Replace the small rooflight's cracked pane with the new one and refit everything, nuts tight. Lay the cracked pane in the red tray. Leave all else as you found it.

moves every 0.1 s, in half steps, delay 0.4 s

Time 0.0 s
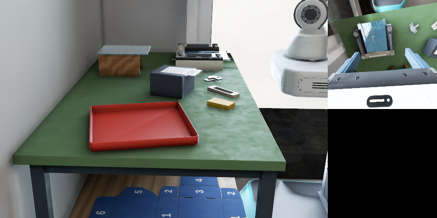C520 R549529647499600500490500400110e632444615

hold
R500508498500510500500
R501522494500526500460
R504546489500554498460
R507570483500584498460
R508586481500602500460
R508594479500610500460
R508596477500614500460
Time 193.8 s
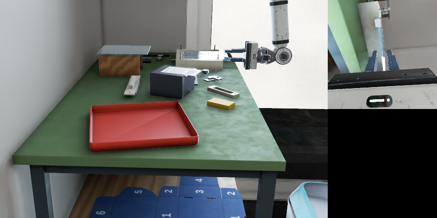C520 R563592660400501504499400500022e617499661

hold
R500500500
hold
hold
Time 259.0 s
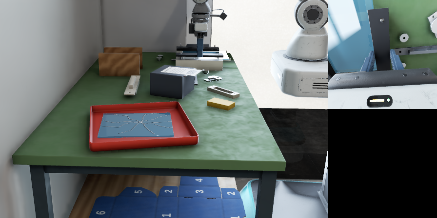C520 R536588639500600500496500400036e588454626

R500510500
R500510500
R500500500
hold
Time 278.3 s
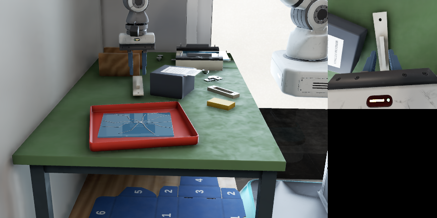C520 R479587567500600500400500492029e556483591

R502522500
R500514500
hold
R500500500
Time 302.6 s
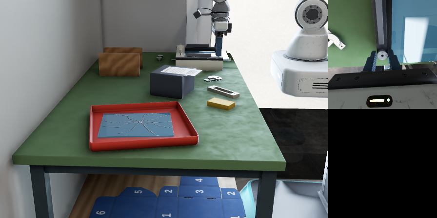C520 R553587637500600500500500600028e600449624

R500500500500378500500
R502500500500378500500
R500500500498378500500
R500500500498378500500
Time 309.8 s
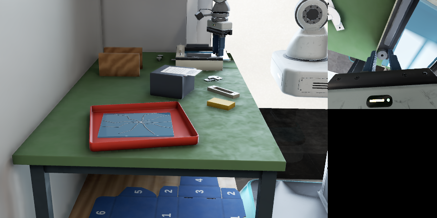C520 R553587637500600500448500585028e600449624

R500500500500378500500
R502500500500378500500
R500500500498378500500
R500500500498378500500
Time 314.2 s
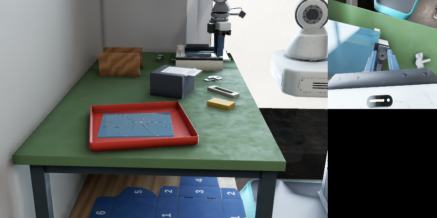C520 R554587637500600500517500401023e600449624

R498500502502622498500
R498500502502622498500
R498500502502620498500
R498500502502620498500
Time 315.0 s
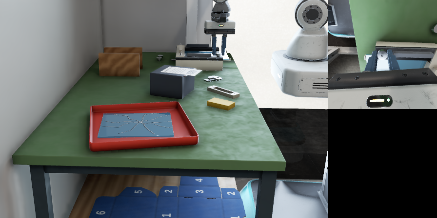C520 R554587637499600499400499503023e600449624

R500500502500622498500
R500500500500614498510
R500500500500574498505
hold
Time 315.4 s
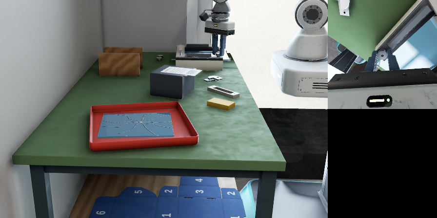C520 R554587637499600500430499572023e600449624

hold
R502500500500492500500
R500500500500450500500
R500498500500406500500
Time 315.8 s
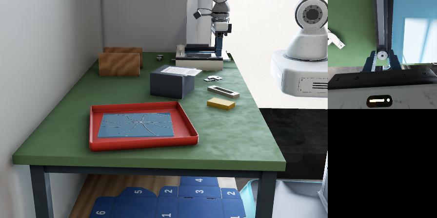C520 R553587637500600500500500600029e600449624

R500498500498384500500
R502500500498378500500
R500500500498378500500
R500500500500378500500
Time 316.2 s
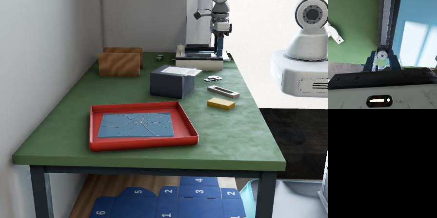C520 R553587637500600500476499597028e600449624

R500500500500378500500
R500500500500378500500
R500500500498378500500
R500500500498378500500
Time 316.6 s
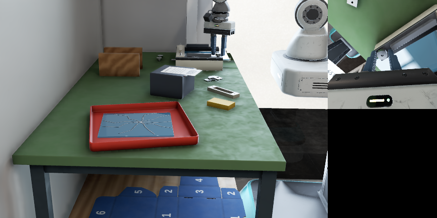C520 R554587637500600500410500544028e600449624

R500500500498378500500
R500500500500378500500
R500500500500380500500
R500498500500380500500
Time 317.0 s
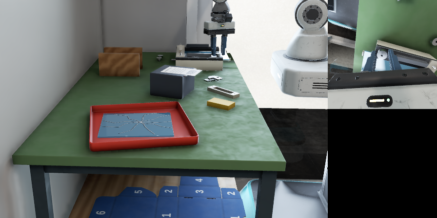C520 R554587637500600500405500468028e600449624

R500498500498378500500
R500500500498378500500
R500500500500378500500
R500500500500378500500
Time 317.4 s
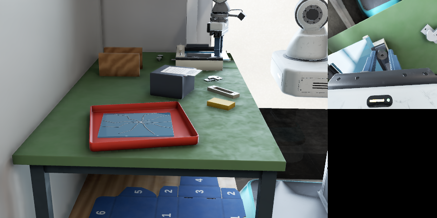C520 R554587637500600500475500403028e600449624

R500500500500378500500
R500500500498378500500
R500500500498378500500
R500500500500378502500
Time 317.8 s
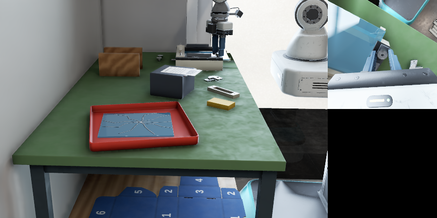C520 R553587637500600500559500419028e600449624

R500500500500378502500
R502498500500378500500
R500500500500378500500
R500500500498386500489
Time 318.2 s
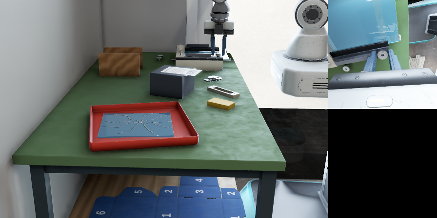C520 R553587637500600500599500484028e599449624

R500500500498428500500
R500500500500474500500
hold
R500500500500500500500
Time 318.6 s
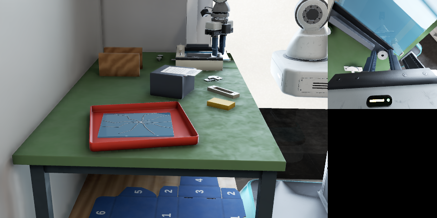C520 R553587637500600500567500574028e600449624

R500500500500500500493
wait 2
R500500500502550500500
R500500500502600500500
R500500500502620500500
R500500500502620500500
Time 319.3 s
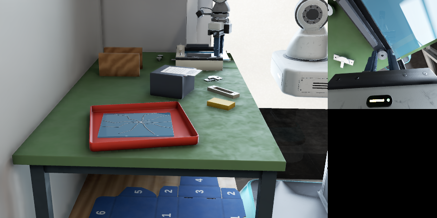C520 R554587637500600500550500587024e600449624

R500500500502622500500
R500500500502622498500
R500500500502622498500
R500500500502622498500
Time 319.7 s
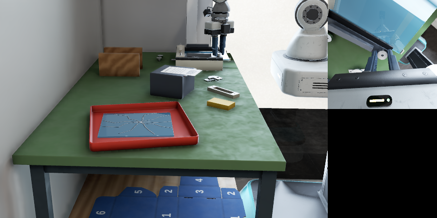C520 R554587637500600500589500547024e600449624

R500500500500622498500
R498500500500622498500
R498500500500622498500
R498500500500622500500
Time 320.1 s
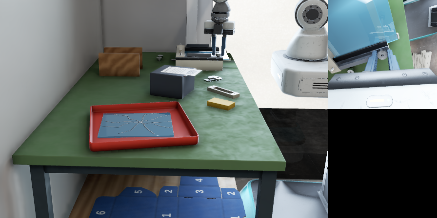C520 R554587637499600500592500461024e600449624

R498500500500624500500
R498500500502624500500
R498500500502624500500
R500500500500460500500
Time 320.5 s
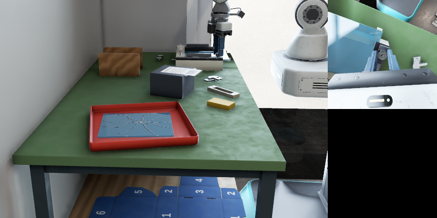C520 R554587637500600500528500404024e600449624

hold
hold
hold
hold
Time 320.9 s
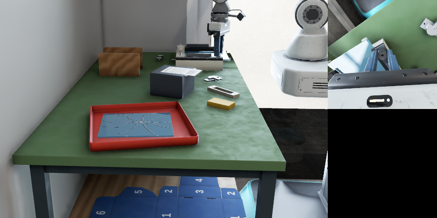C520 R553587637500600500444500417024e600449624

R502500498498530500500
R502500498498556498500
R502500498498546498500
hold
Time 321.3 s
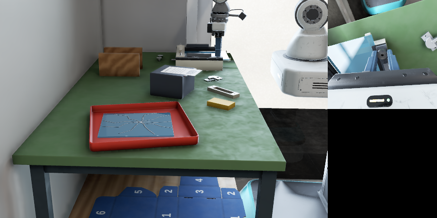C520 R553587637500600501480500402023e600449624

R502500498498508500504
hold
hold
hold
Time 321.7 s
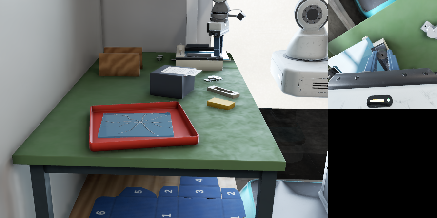C520 R553587637500600500457500410024e599449624

hold
R500500498498522500500
R500500498500538500500
R500500500500530500500
R500500500500514500500
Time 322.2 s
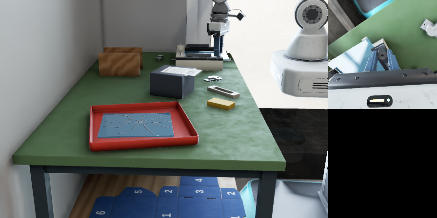C520 R554587637500600500455500411023e599449624

hold
R500500500500502500504
R500500500500504500500
R500500500500520500500
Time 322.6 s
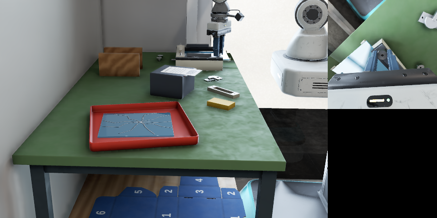C520 R554587637500600500441500419023e599449624

R500500500500536500500
R500500500500530500500
hold
hold
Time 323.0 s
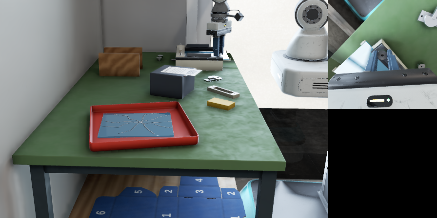C520 R554587637500600499439500421022e599449624

hold
hold
R500500500500504500510
R500500500500504500506
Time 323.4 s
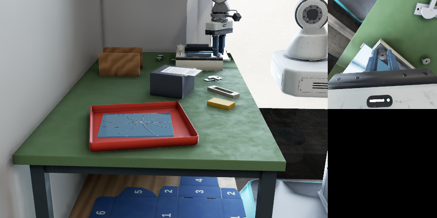C520 R554587637500600499427500431022e599449624

hold
hold
hold
hold
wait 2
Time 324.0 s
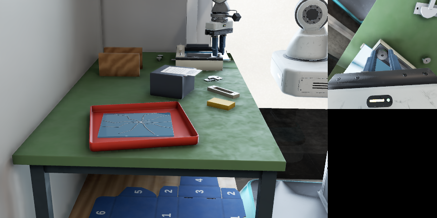C520 R554587637500600499426500432028e599449624

R500490500
R498478502502498502500
R490466508502494502500
R480460519500486500507
R454468540500472500500
R430484560500458500500
R411498575500450500500
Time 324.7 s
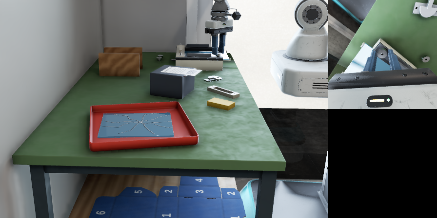C520 R553586637500600499426500433028e602449623

R403502583500444500500
R400502585500442500500
R400502585500442500500
R400504585502442500500
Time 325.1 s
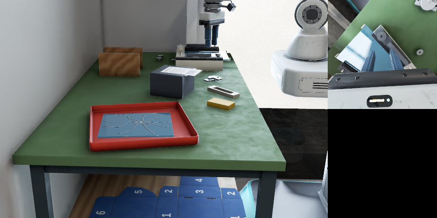C520 R547579643499600500437500422035e601449626

R400506585502442502500
R405514582500442502500
R410524577500444500500
R427542563502452500500
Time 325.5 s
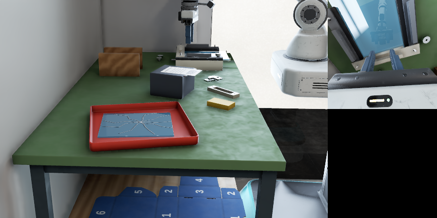C520 R524579662500600499478499402035e586457635

R447552545502462502500
R471544525500478502500
R486530510500490502500
R498514502
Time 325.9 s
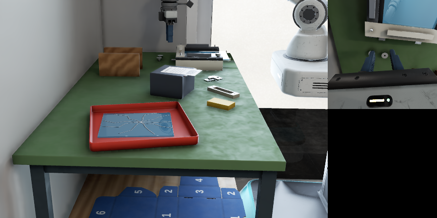C520 R504582680500600499520499402035e571470646

hold
hold
R500500500
hold
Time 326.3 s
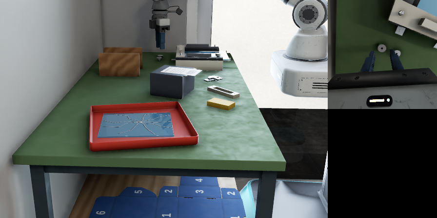C520 R496590686500600499537499407035e564480651

R500508500502502500500
R500518500
R500532500
R500540500
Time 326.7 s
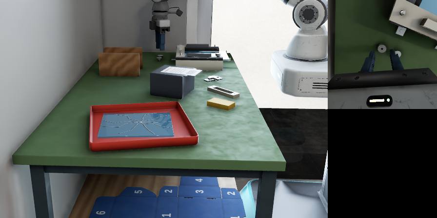C520 R496592686500600499538500408035e564480651

R502534500
R502520500
R500508500
R500504500
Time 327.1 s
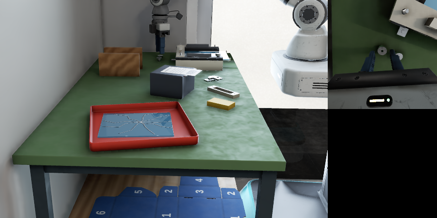C520 R496596686500600500537500407035e562482652

R500500500
R500498500500500500482
R500498500
hold
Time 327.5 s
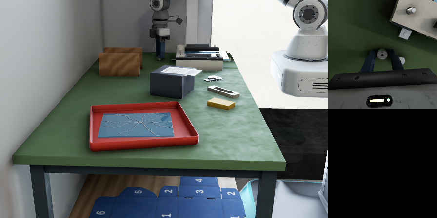C520 R496600687500600500537500407035e561484653

hold
hold
hold
hold
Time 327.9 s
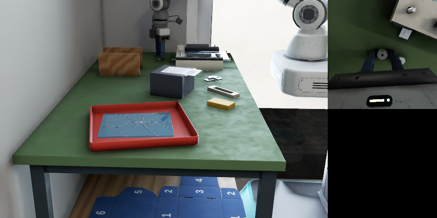C520 R496600687500600500537500407031e561484653

R500500500500500500493
R500500500500500500504
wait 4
R500492500500488500500
R500482500500472500500
R502464500500446500500
R504448499500426500500
R515430499500412500500
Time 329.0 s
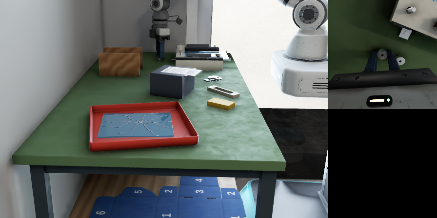C520 R496600687500600500538500408024e561484653

R529424497500404498500
R554432496498402498500
R573448493498400500500
R580470495498400500500
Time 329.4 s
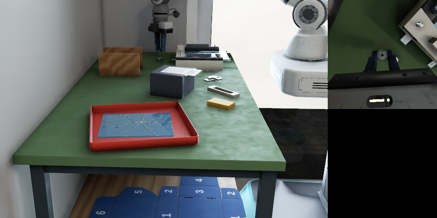C520 R496594686499600500568501426024e563481651

R574490494500402500500
R554508496500406500500
R531518498500414500500
R513518498500436498500
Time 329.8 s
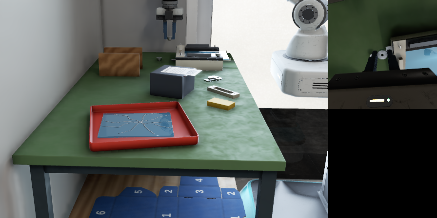C520 R509579685500600500600500497024e573469648

R502514498500460498500
R500506500500480500500
hold
hold
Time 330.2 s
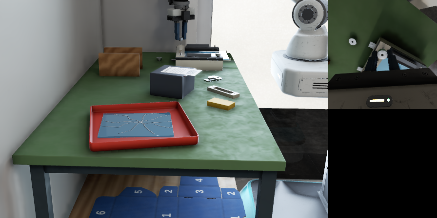C520 R519581685500600500581500558024e580464647

R500500500
hold
R500502500
R500506500498498500500
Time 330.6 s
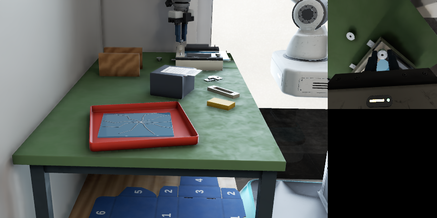C520 R519582685500600501573500568024e580465647

R500508500
R502510500500500500500
R502512500
R500514500
R500512500
R500500500
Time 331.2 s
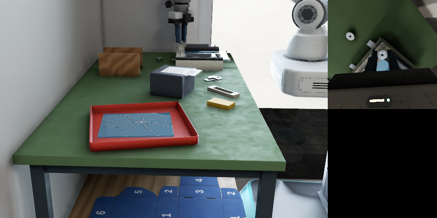C520 R519583685500600500573500569024e579465648

hold
hold
hold
hold
